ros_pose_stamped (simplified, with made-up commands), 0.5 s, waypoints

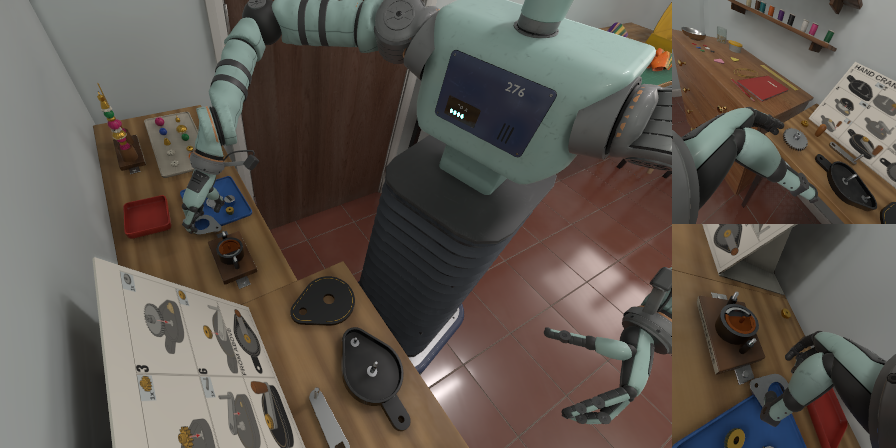R 520 -316 46, -2 0 -100, 96 26 -2, 35, tips 13 7 94, 13 73 98, 5 37 62. L 339 322 154, 54 -71 -45, -72 -67 19, 81, tips 13 10 103, 18 -89 104, 3 -89 105. Base. Camera 682 184 601, -50 -42 -76, -71 70 8
right_pose: {position: {x: 0.5203, y: -0.3159, z: 0.0456}, orientation: {x: -0.606, y: -0.795, z: 0.005, w: 0.006}}
right_gripper: {position: 0.0351}
right_thumb: {thumb_x: 0.0128, thumb_y: 0.0074, thumb_z: 0.0944}
right_index: {index_x: 0.0126, index_y: 0.0730, index_z: 0.0981}
right_middle: {middle_x: 0.0047, middle_y: 0.0371, middle_z: 0.0622}
left_pose: {position: {x: 0.3392, y: 0.3220, z: 0.1543}, orientation: {x: 0.799, y: -0.295, z: 0.443, w: 0.279}}
left_gripper: {position: 0.0806}
left_thumb: {thumb_x: 0.0127, thumb_y: 0.0103, thumb_z: 0.1033}
left_index: {index_x: 0.0178, index_y: -0.0890, index_z: 0.1043}
left_middle: {middle_x: 0.0034, middle_y: -0.0895, middle_z: 0.1053}
base: {forward: 0.0000, left: 0.0000, turn_left: 0.000}

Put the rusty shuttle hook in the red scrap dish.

right_pose: {position: {x: 0.5212, y: -0.2361, z: 0.0479}, orientation: {x: -0.780, y: -0.626, z: 0.002, w: 0.003}}
right_gripper: {position: 0.0089}
right_thumb: {thumb_x: 0.0146, thumb_y: 0.0255, thumb_z: 0.0908}
right_index: {index_x: 0.0145, index_y: 0.0533, index_z: 0.0916}
right_middle: {middle_x: 0.0047, middle_y: 0.0371, middle_z: 0.0621}
left_pose: {position: {x: 0.3398, y: 0.3229, z: 0.1538}, orientation: {x: 0.799, y: -0.295, z: 0.443, w: 0.280}}
base: {forward: 0.0000, left: -0.0001, turn_left: 0.000}
